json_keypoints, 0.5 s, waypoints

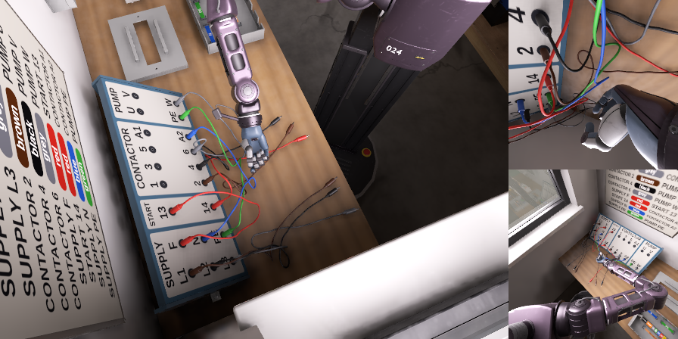R 461 -266 128, 91 40 10, 1 22 -98, 10, tips 14 23 91, 14 55 92, 5 36 63, -9 34 56, -18 33 50. Base. Camera 750 -200 958, -33 -7 -94, -32 95 4
{"arm": {"points": [351.0, -313.0, 116.1, 460.4, -268.8, 143.0, 460.8, -262.2, 113.8], "thumb": [14.5, 23.5, 90.6], "index": [14.5, 55.5, 91.6], "middle": [5.4, 36.5, 62.5], "ring": [-8.7, 33.8, 55.8], "little": [-17.9, 32.8, 50.1]}, "base": [0.0, 0.0, 0.000]}

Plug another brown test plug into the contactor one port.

{"arm": {"points": [370.2, -319.5, 100.4, 444.6, -225.5, 116.2, 449.3, -229.1, 86.4], "thumb": [14.4, 23.3, 90.1], "index": [14.4, 55.4, 92.0], "middle": [5.4, 36.9, 62.0], "ring": [-8.7, 33.8, 55.9], "little": [-17.7, 32.8, 49.9]}}
